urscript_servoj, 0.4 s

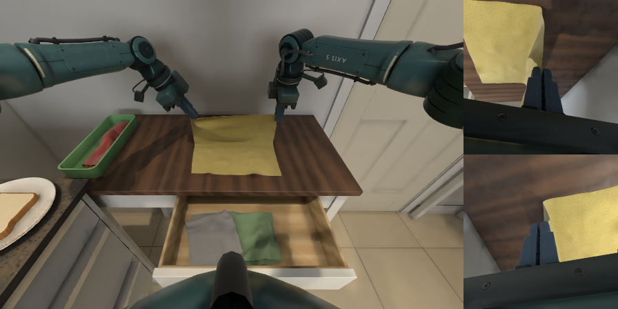R joints 104 20 -105 60 -81 79 -51, 630 -149 980, 20 0 -98, -98 0 -20, 2. L joints 106 27 -113 61 131 -61 110, 633 124 989, 19 -47 -86, 98 0 22, 2. Torso joints 345. Base. Head 0 42. Camera 112 0 1280, 74 0 -67, 0 -100 0
servoj([1.8175, 0.3455, -1.8370, 1.0394, -1.4072, 1.3816, -0.8943]) # right
rq_move(251) # right
servoj([1.8564, 0.4725, -1.9765, 1.0654, 2.2899, -1.0592, 1.9278]) # left
rq_move(251) # left
set_torso([0.345])
set_base([0.000, 0.000, 0.0000])
set_head([0.0002, 0.7318])

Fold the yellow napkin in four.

servoj([1.8154, 0.3435, -1.8375, 1.0334, -1.4086, 1.3792, -0.8981]) # right
rq_move(248) # right
servoj([1.8540, 0.4701, -1.9767, 1.0589, 2.2902, -1.0607, 1.9254]) # left
rq_move(248) # left
set_base([-0.036, 0.000, 0.0007])
